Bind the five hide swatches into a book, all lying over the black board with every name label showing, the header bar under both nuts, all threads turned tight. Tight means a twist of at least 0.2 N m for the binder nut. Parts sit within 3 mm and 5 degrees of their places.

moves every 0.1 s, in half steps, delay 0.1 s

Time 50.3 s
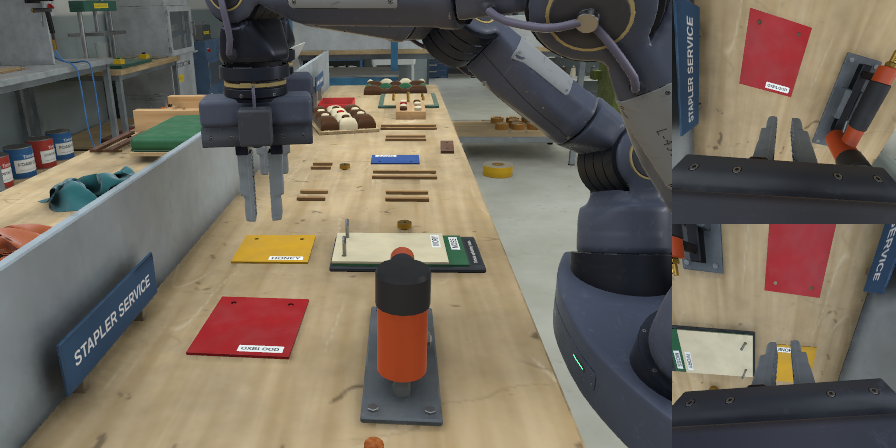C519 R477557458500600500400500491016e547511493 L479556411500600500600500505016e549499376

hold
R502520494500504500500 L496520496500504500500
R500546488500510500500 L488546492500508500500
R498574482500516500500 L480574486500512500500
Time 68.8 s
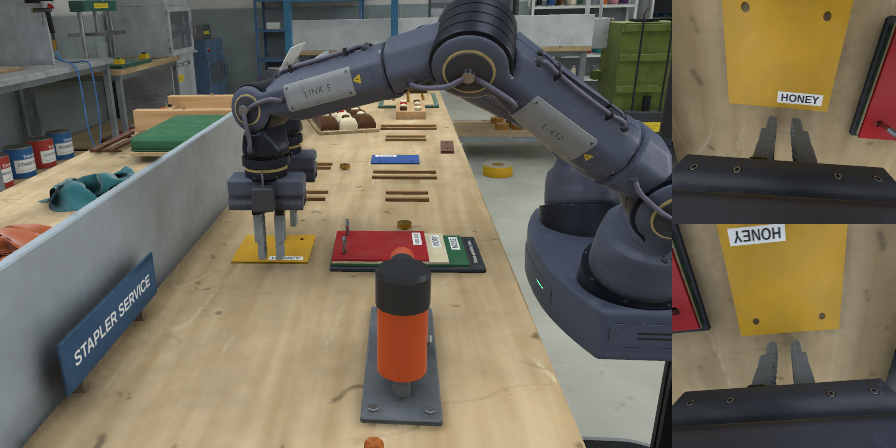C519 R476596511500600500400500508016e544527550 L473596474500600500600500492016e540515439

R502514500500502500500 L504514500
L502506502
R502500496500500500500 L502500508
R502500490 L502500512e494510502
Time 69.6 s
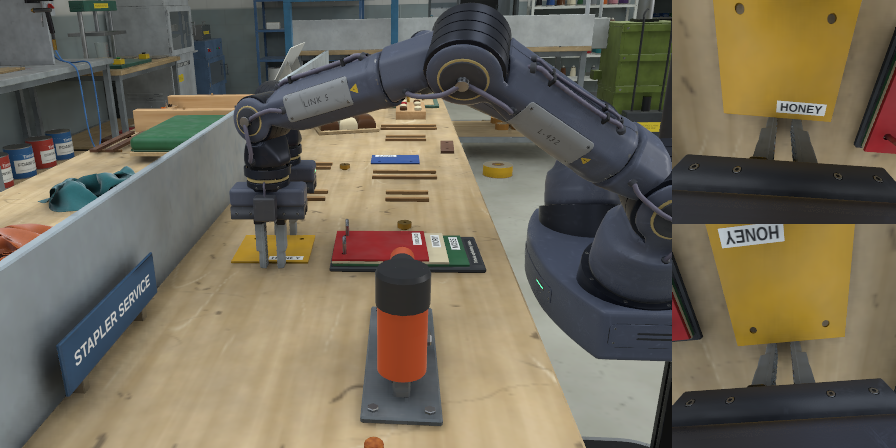C519 R476599510500600501400500509016e543529548 L473599476500600499600500492016e539517440

hold
R504486486 L504486514
R504470486 L504470514
R506440486496496502500 L508440514504498500500
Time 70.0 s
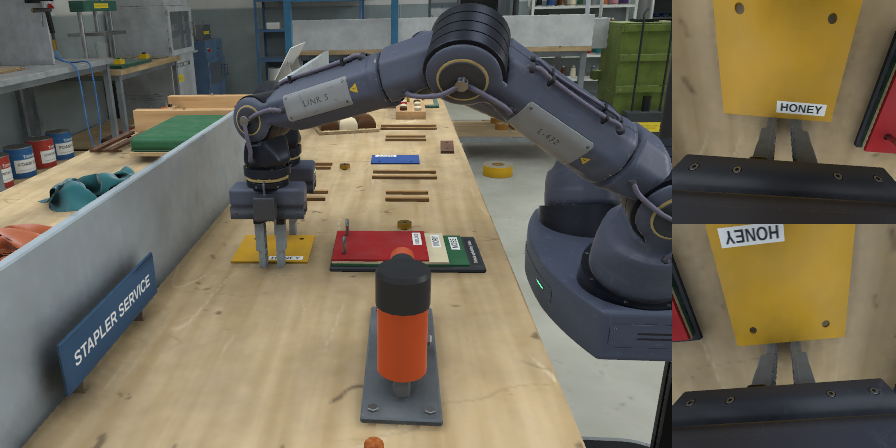C519 R476598510500600502400500509016e543528548 L473598475500600498600500492016e539516440

R508420486496490500500 L518420514504492500500
R518420484496474500500 L544422511504476500500
R526438480496458500500 L572438511504460500500
R534464476496446500500 L588464513506448500500
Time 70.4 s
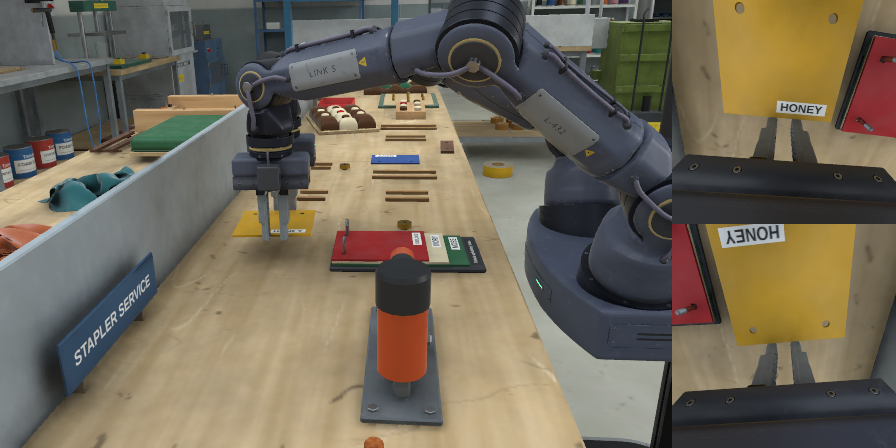C519 R477584509500600502400500497016e546522547 L478584475500600498600500504016e547507438

R536484472496442500500 L590482515506446500500
R536496470494442498500 L588494517504444500500
R540498465494442498500e500496516 L586496519504444502500
R542496463496444498500e502496512 L582496523504444502500
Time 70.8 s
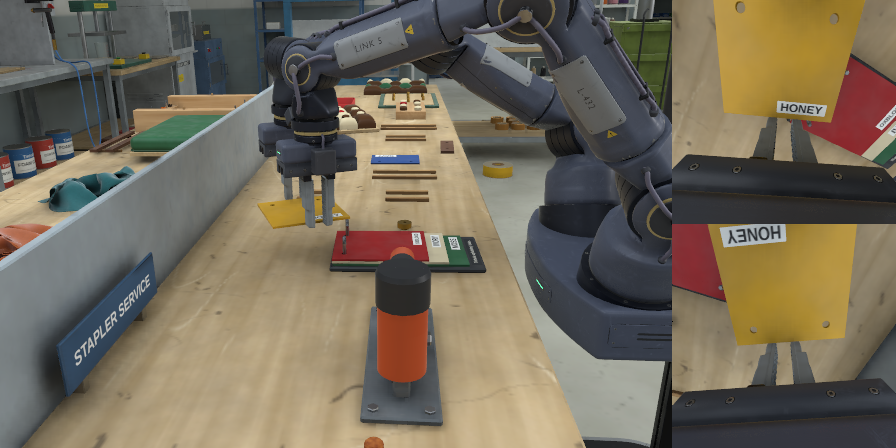C519 R483582506500600502409500459016e548519550 L496582475501600498591500541017e560496435

R543498461496442498500 L580496523504444502500
R547498457496440496500 L578494525504444502500
R551498457496442496500 L572494525504444504500
R553498455496442496500 L570494527504442504500
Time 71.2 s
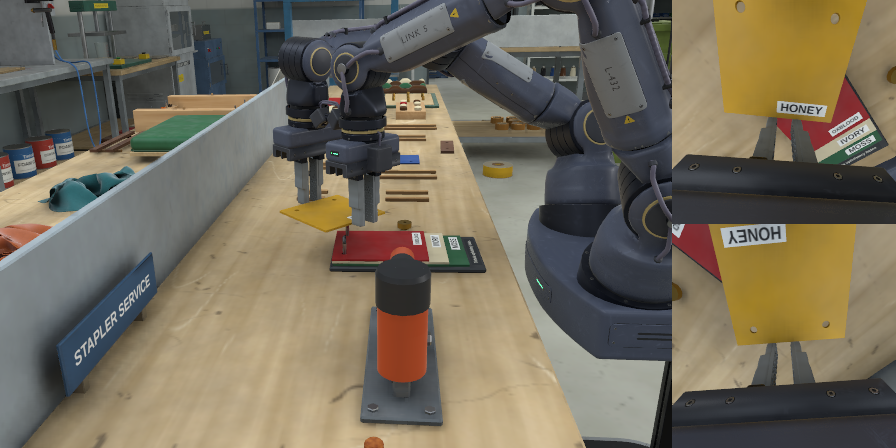C519 R489581501499600502431501428016e549518551 L514582477502600498569500573017e570489434

R557498455496442496500 L566494527504444504500
R561500455498442496500 L560494527504444504500
R563500455498444496500 L554494527504444506500
R559500459498450494500 L544496525502450506500
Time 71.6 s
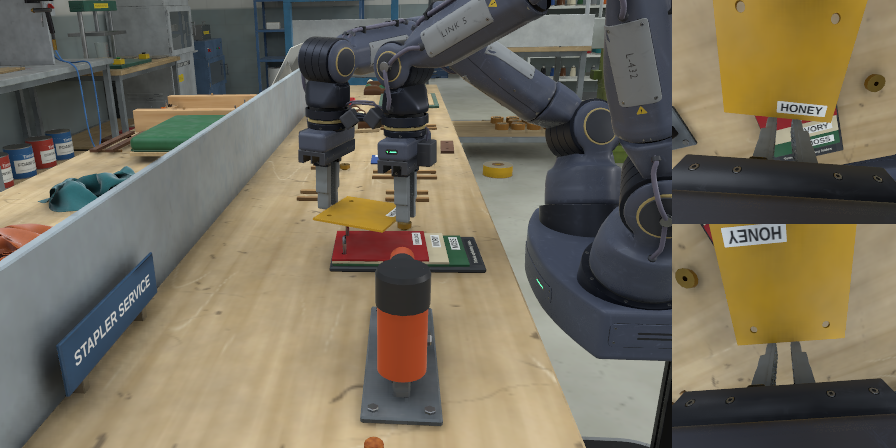C519 R497581493497600501464500407016e550515551 L529582480503600499536500593017e579486434

R556504465498456492500 L534498522502458506500
R544512475498470494500 L516506514502472506500
R536518484498480494500 L506510510502480506500
R528512490 L496506506
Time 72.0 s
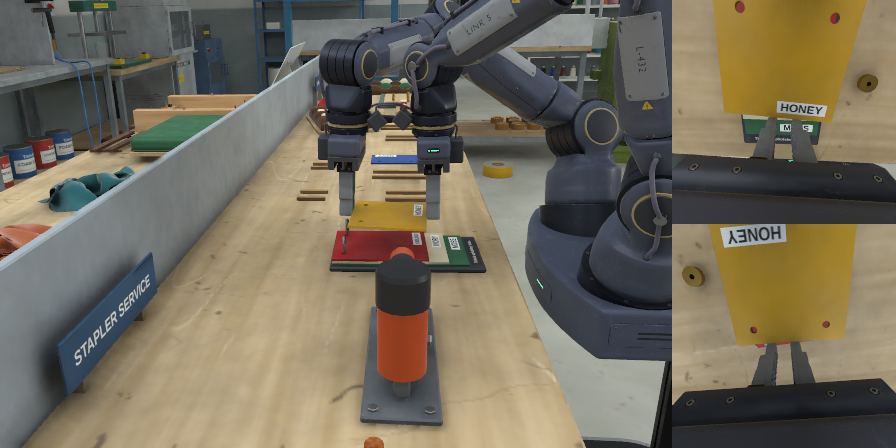C519 R504583488497600500488500401016e550515551 L538583483503600499511501599017e582484434

R522506496500494492500
R520500496 L486496502
R520500498500498494500
hold
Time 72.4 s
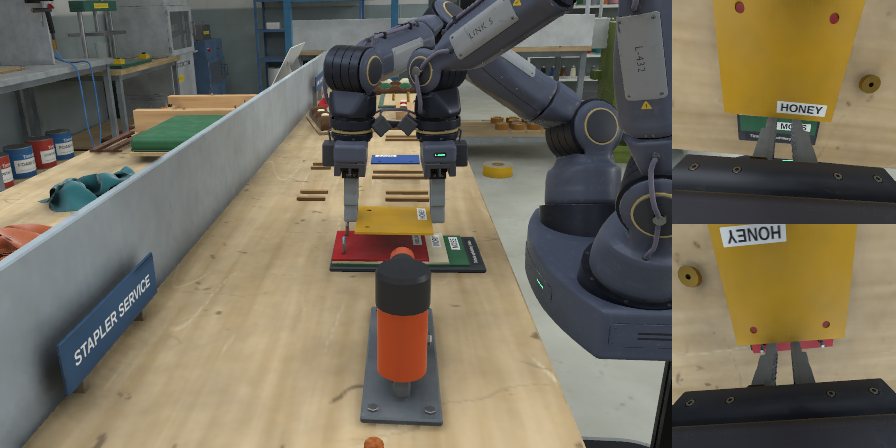C519 R504584487498600500491500400016e550516551 L539584484503600499509501600017e581484435

L486496502502498508500
hold
hold
R500502496 L468496502
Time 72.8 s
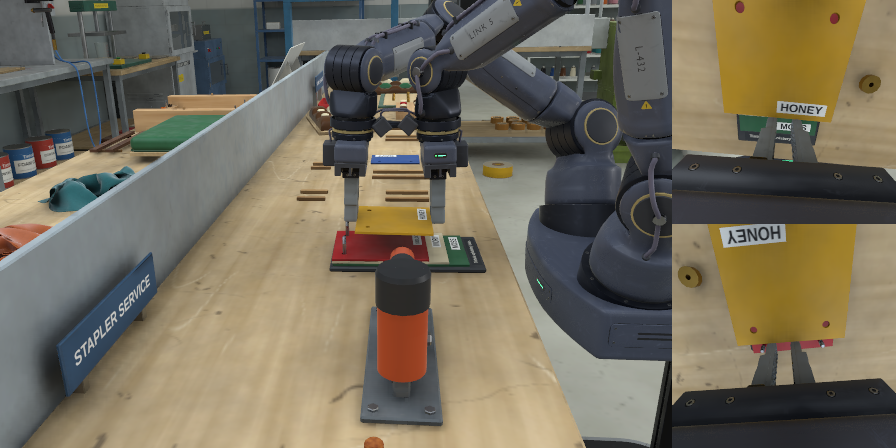C519 R505584487497600500491500400016e550515551 L539584484503600499509500600017e582484435

R484504496500496494500 L450496503502496506500
R476504498 L442498505
R482504498500496494500 L448498505
R492504496 L460498503
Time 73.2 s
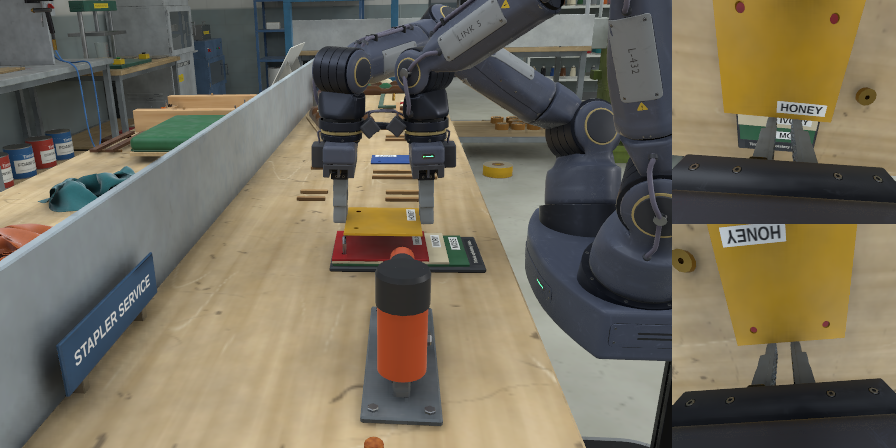C519 R498584487497600500492500400016e548519548 L532585484504600500508500600017e577486437

R506508496 L472502500
R514508496 L480504500
R516510498 L482506502
R518512498 L484506502
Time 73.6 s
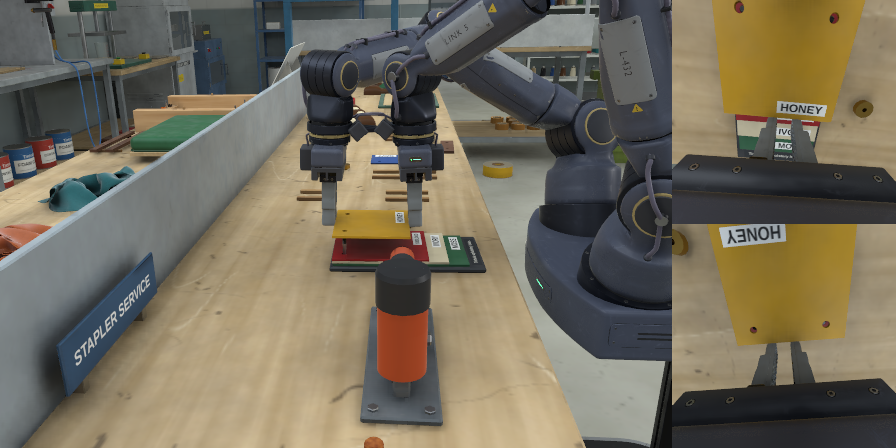C519 R495586487497600500492500400016e547520547 L530586485504600500508500600017e575486438

R518514498 L484506500
L486502500
L486498500500498508500
hold
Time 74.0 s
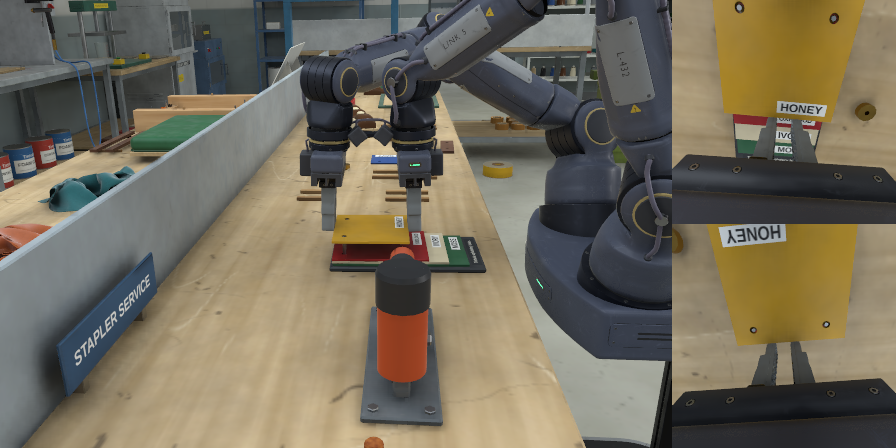C519 R495588488497600500492500400016e547521548 L530588485503600500507500600017e574487438

L484496500
hold
R518504496 L484500500
R518510496 L486504500
R518516496 L486510500
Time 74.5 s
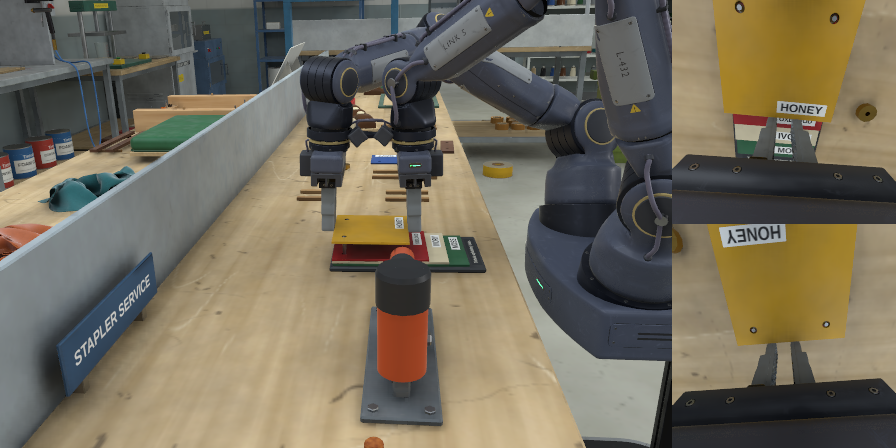C519 R495588487497600500492500400016e547521548 L530588485503600499507500600017e574487438

R518520498 L484514502
R518520498 L484516502
R518520498e490516502 L486516502
R518516498 L486510500
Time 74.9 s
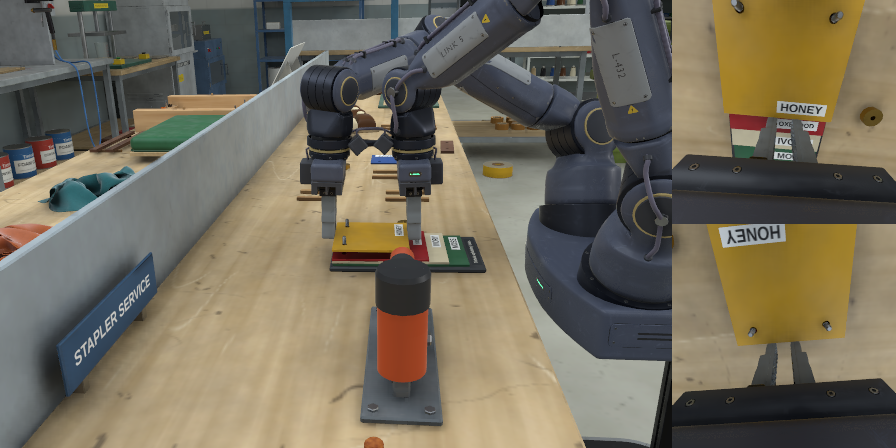C519 R495592487497600500493500400016e546523548 L529592485503600499507500600017e572488440

R518512498 L486504500
R518506498 L486500500
hold
hold
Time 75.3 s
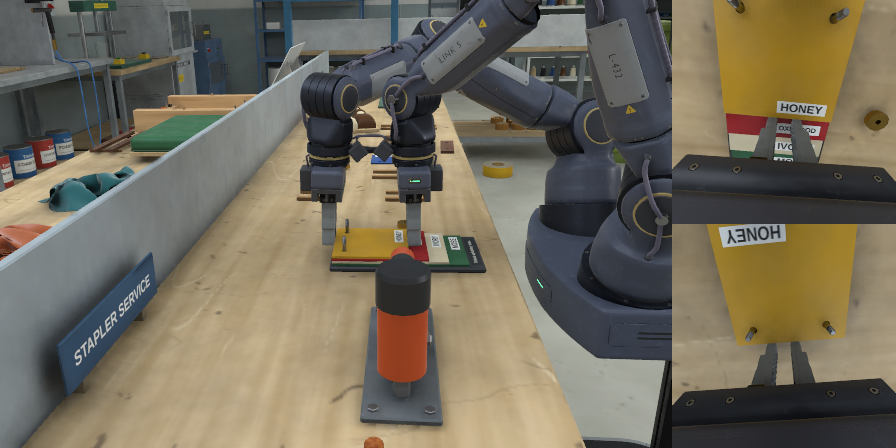C519 R495594487497600500492500400016e545524548 L530594485503600499507500600017e571488440

R514500498 L492496502
R508500498 L496496500
R504500498 L500496500
R500500498500498496500 L504496500
R498496500 L506494502
